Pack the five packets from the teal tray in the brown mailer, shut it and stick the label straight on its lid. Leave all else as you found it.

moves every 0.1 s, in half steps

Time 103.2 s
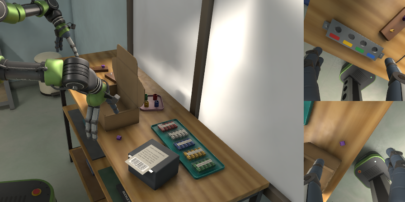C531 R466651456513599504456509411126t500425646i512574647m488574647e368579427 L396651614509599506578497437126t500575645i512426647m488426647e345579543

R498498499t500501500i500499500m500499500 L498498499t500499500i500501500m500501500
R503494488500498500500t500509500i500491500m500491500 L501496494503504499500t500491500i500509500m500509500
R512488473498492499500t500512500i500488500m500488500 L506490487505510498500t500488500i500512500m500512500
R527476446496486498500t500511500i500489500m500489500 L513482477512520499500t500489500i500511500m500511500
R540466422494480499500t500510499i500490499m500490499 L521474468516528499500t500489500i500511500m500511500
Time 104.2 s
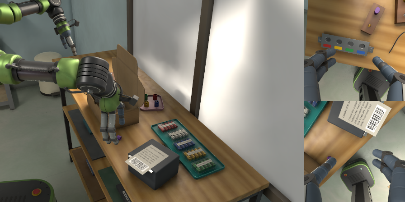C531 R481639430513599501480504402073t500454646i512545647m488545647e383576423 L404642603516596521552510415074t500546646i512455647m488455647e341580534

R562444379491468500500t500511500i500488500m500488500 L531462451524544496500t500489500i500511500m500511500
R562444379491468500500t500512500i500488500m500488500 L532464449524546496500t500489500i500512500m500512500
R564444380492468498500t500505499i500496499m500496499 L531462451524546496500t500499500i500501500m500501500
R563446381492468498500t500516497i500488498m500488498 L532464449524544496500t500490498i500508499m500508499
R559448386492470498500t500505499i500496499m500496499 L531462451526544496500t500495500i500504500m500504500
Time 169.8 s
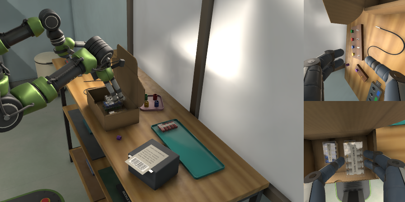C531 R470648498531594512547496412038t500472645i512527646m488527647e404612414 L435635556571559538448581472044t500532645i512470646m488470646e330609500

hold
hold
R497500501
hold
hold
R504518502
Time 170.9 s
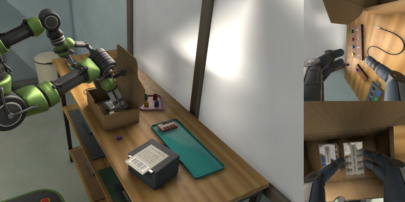C531 R472660502530595512547496412038t500472645i512527646m488527647e405612416 L435635556571559538448581472044t500532645i512470646m488470646e330609500

R504532502
hold
hold
hold
hold
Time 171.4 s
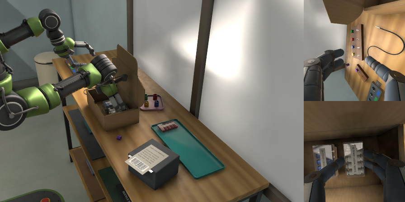C531 R473665502530594512547497412038t500472645i512527646m488527647e406612416 L435635556571559538448581472044t500532645i512470646m488470646e330609500

Rt500505499i500496500m500496499
Rt500502500i500499500m500499500
Rt500499500i500501500m500501500
Rt500498500i500502500m500502500
Rt500496500i500503500m500503500
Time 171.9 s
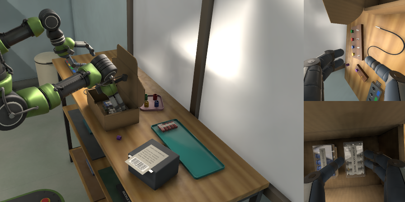C531 R473665502530594512547497412041t500470645i512529647m488528647e406612416 L435635556571559538448581472044t500532645i512470646m488470646e330609500

Rt500496500i500505500m500504500
Rt500496500i500505500m500506500
Rt500497500m500504500
hold
hold
R499496497
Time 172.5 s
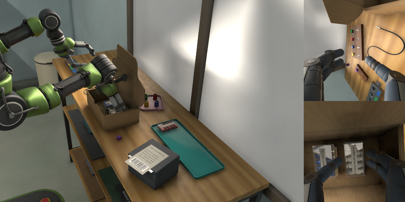C531 R473665502530594512547497412051t500466645i512533647m488534647e406612416 L435635556571559538448581472044t500532645i512470646m488470646e330609500

R495480496
R493458492
R492432479501498498500
R499414460500496496500
R515414430501492494500
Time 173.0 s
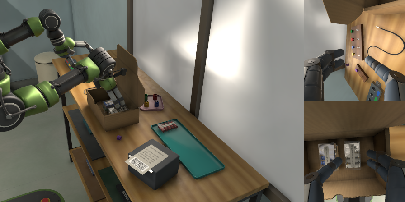C531 R472656500531594513548496412051t500465645i512534647m488534647e404612415 L435635556571559538448581472044t500532645i512470646m488470646e330609500

R532428405501490494500
R555452389501488494500
R574472386502488496500
R591490392502488501500
R603502400501488503500
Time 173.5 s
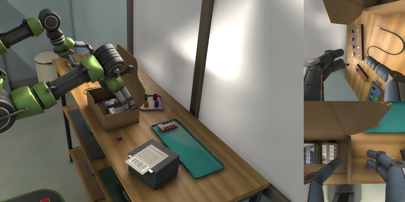C531 R483646480533593517554496416051t500465645i512534647m488534647e402612413 L434635556571559538448581472044t500532645i512470646m488470646e330609500

R612512408500488504500
R619516418500490504500
R626522436501492507500
R627524457501496507500
R613526494499502506500
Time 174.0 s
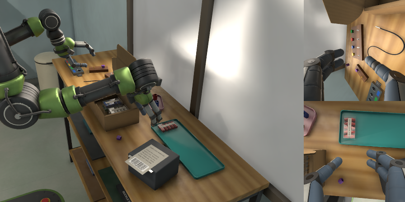C531 R507650465527594520560500420051t500465645i512534647m488534647e420611419 L435635556571559538448581472044t500532645i512470646m488470646e330609500

R592526533497510503500
R560528571494516499500
R534530595494518495500
R516536584495516496500
R511538562498510495500
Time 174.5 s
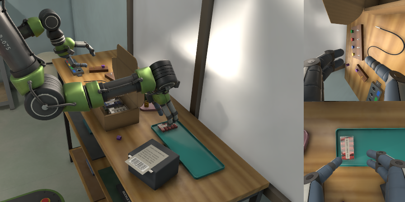C531 R520656477528595515553497415051t500465645i512534647m488534647e432608425 L435635556571559538448581472044t500532645i512470646m488470646e330609500

R507530534
hold
hold
hold
hold
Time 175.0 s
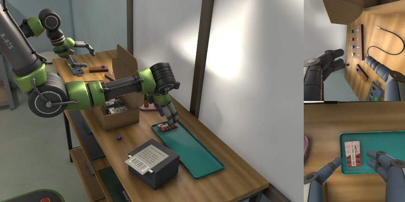C531 R521660481530594514551496414051t500465645i512534647m488534647e433607426 L435635556571559538448581472044t500532645i512470646m488470646e330609500

R500510500
R504520502500502500500
R505528502
R507532503
R505528502
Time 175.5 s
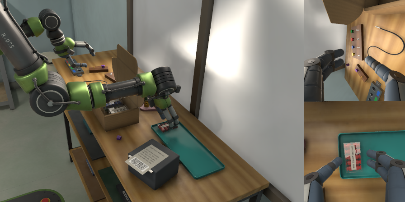C531 R522665481530594514550497414051t500465645i512534647m488534647e434607427 L435635556571559538448581472044t500532645i512470646m488470646e330609500

R502522501
R502514495
R503506488
R507502484
R507500484
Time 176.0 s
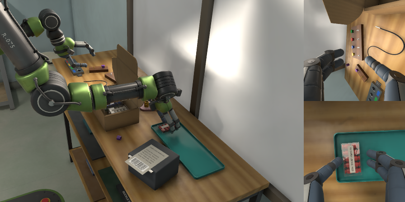C531 R523667480530594514550497414051t500465645i512534647m488534647e435606426 L435635556571559538448581472044t500532645i512470646m488470646e330609500

R502500492
R497500501
R496504505
R496508505
R497508503
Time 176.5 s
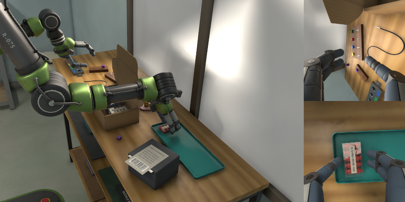C531 R523668480530594514550496414051t500465645i512534647m488534647e435606426 L435635556571559538448581472044t500532645i512470646m488470646e330609500

hold
R498502499
hold
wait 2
Rt500504500i500496500m500495500
Rt500505500i500495500m500494500
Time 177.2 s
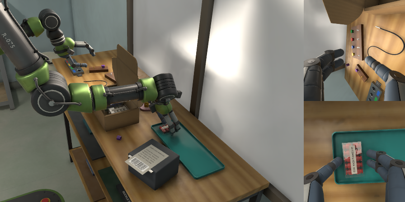C531 R523669480530594514550496414050t500466645i512533647m488533647e435606426 L435635556571559538448581472044t500532645i512470646m488470646e330609500

Rt500505500i500495500
Rt500505500i500495500m500495500
Rt500503499i500497499m500497499
Rt500506499i500495499m500494499
R498494499t500507499
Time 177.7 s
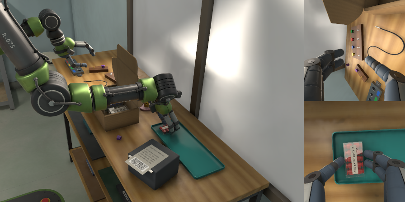C531 R523669480530594514550496414039t500471645i512527646m488527647e435606426 L435635556571559538448581472044t500532645i512470646m488470646e330609500

R498480499t500507499i500495499m500494499
R496462494
R492448474501496503500
R483442450502492505500
R464446424504486506500
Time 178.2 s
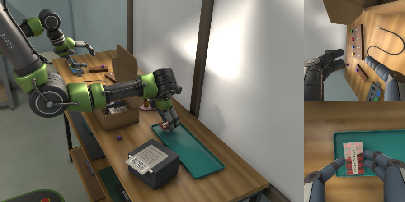C531 R522662477529595514552497414038t500472645i512527646m488527647e434607425 L435635556571559538448581472044t500532645i512470646m488470646e330609500

R444454411504484506500
R418458421501486503500
R396458444501490498500
R379458476498498495500
R372460505498502495500
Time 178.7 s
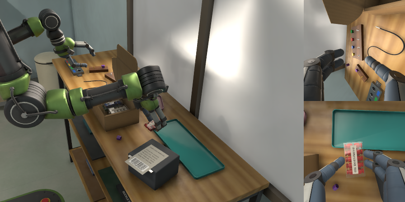C531 R507654464527595518558499419038t500472645i512527646m488527647e419611418 L435635556571559538448581472044t500532645i512470646m488470646e330609500

R374462535498506495500
R380464555499508497500
R391470575499510497500
R402474589501510498500
R413480603500510500500
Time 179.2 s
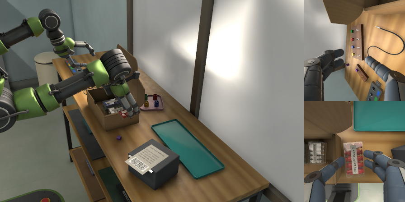C531 R484647475531594515554496416038t500472645i512527646m488527647e401612413 L435635556571559538448581472044t500532645i512470646m488470646e330609500

R423486612500510500500
R434494615501510503500
R444504608501508503500
R456516586501506503500
R469524558
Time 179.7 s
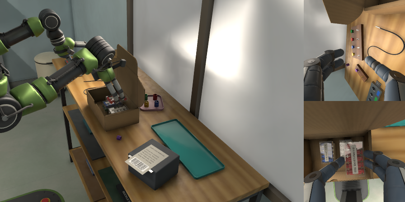C531 R471647496531594512548496412038t500472645i512527646m488527647e404612414 L435635556571559538448581472044t500532645i512470646m488470646e330609500

R483520532
R492512514
R496504505
hold
hold
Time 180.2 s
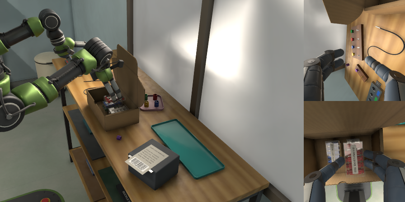C531 R469649500530595512547496412038t500472645i512527646m488527647e404612415 L435635556571559538448581472044t500532645i512470646m488470646e330609500

hold
R504512502
R511528505
R516542507
R518550508
R513546506
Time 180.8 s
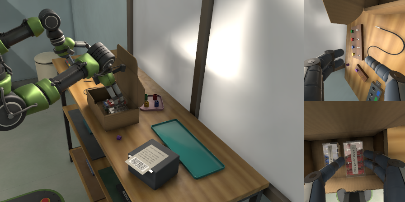C531 R471655501530595512548496412038t500472645i512527646m488527647e405612416 L435635556571559538448581472044t500532645i512470646m488470646e330609500

R509538504
R504524502
hold
hold
hold
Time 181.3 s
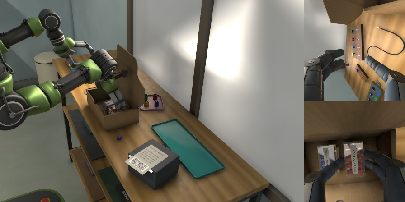C531 R473660502530595512547496412038t500472645i512527646m488527647e406612416 L435635556571559538448581472044t500532645i512470646m488470646e330609500

hold
Rt500503499i500498499m500497499
Rt500501500i500499500m500499500
Rt500498500i500502500m500502500
Rt500497500i500503500m500503500
Rt500496500i500504500m500504500
Rt500495500i500505500m500506500
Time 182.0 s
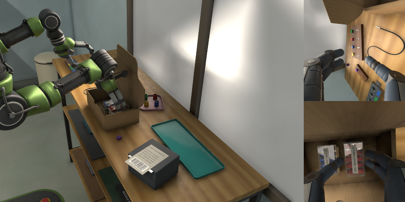C531 R473660502530595512547496412045t500468645i512531646m488530647e406612416 L435635556571559538448581472044t500532645i512470646m488470646e330609500

hold
Rm500503500
hold
hold
R496490498
R491476496
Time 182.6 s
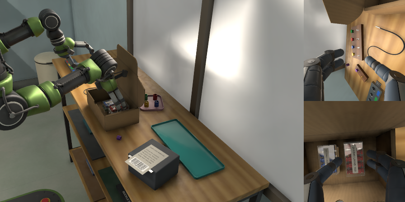C531 R473660502530595512547496412051t500465645i512533646m488534647e406612416 L435635556571559538448581472044t500532645i512470646m488470646e330609500

R486464492
R483460490
R483466490
R488478492
hold
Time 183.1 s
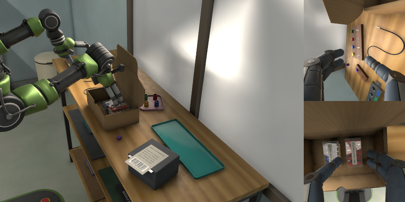C531 R470654501530594512548496412051t500465645i512533646m488534647e404612415 L435635556571559538448581472044t500532645i512470646m488470646e330609500

hold
R498498499
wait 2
R498496499 L498496499
R498486499e500490500 L498488499e500490500
R498474499e500474500 L498474499e500474500
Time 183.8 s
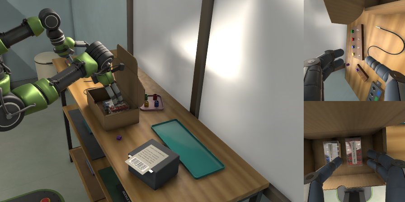C531 R470652501530595512547496412051t500465645i512533646m488534647e404612415 L435634556571559538448581472044t500532645i512470646m488470646e330609500

R498458499e500458500 L499458497e500458500
R498444499e500448500 L499442497e502448501
R499430497e502444501 L499430497e504444502
R499432497e500442500 L498432499e502444501
R499436497e500442500 L498436499e502444501
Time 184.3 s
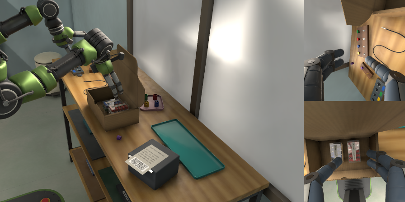C531 R470641501530595512548496412051t500465645i512533646m488534647e404603415 L435623556571559538448581472044t500532645i512470646m488470646e331599501

R498442499e500444500 L498442499e500444500
R498442499e500444500 L498442499e500444500
R498442499e500444500 L498442499e500444500
R498442499e500444500 L498442499e500444500
R498444499e500444500 L499444497e500444500
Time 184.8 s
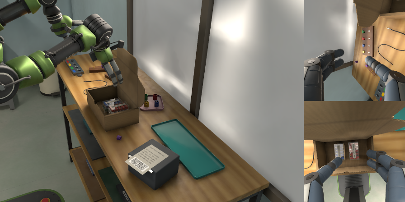C531 R470629501530595512548496412051t500465645i512533646m488534647e404591415 L435611556571559538448581472044t500532645i512470646m488470646e331588501

R498444499e500444500 L499446497e500444500
R498444499e498444499 L499444497e498444499
R498444499e498444499 L498444499e500444500
R499444497e498444499 L496444498e500444500
R499448497e498444499 L496446498e498444499
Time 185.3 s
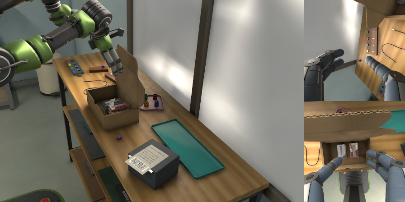C531 R470618501530595512547496412051t500465645i512533646m488534647e404580415 L435601556571559538448581472044t500532645i512470646m488470646e331577501

R499456497e499444497 L496454498e496442498
R498468499e499458497 L498468499e496456498
hold
hold
hold
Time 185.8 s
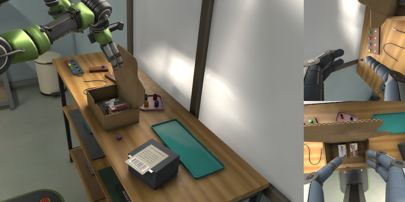C531 R470614501530595512547496412051t500465645i512533646m488534647e404573415 L435596556571559538448581472044t500532645i512470646m488470646e330569500

hold
R499514488504502500500t500505500i500495500m500494500 L513500486
R499534478510502498500 L529506471
R500564461516502499500t500505500 L550512453
R504588449523502497500m500497499 L568516439
R504608438528502497500t500506499i500495500m500495499 L578520430
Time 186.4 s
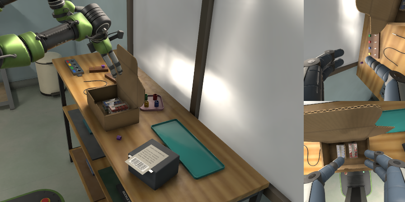C531 R470622496531593519547502412041t500470646i512529646m488528647e400573410 L441598551571559538448581472044t500532645i512470646m488470646e332570505

R505618432530502496500t500501500i500499500m500499500 L584522426
R506622430532504497500m500501500 L584522426
R506624430530504496500 L587522425
R505624441528504495500 L587522425
R504618453524502496500t500499500 L587522425
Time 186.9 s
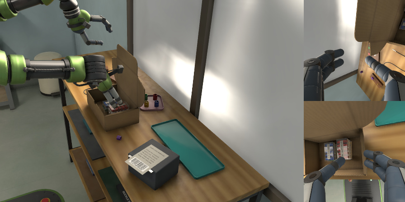C531 R472646484532587537546520413039t500472645i512528646m488528646e392572407 L459602536571559539448581472044t500532645i512470646m488470646e344572511

R505600474517502497500 L584522426
R505576489 L583520430
R503544499 L571520445
R500522500 L557518462501502498500
L534512478
